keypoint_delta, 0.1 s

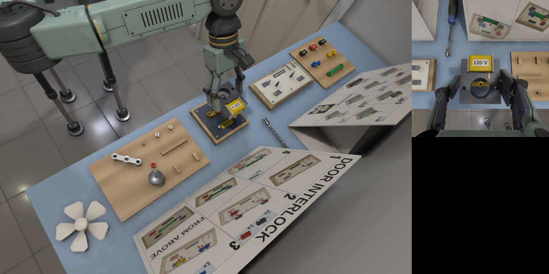R 141 526 368, 25 91 -33, -80 0 -60, 76. Camera 642, 14 90 42, 99 -16 0

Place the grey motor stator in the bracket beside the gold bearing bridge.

R498508500493500494509500505
